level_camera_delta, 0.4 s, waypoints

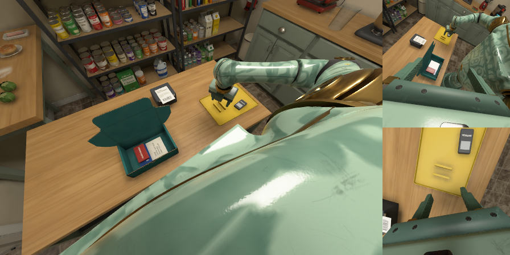R 144 486 418, 11 96 24, 85 3 -52, 67. L -346 101 67, 66 59 47, 65 -13 -75, 110. Base. Camera 623, 0 88 48, 100 0 0

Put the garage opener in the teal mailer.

R633564558512536485500 L500500500 B500500500
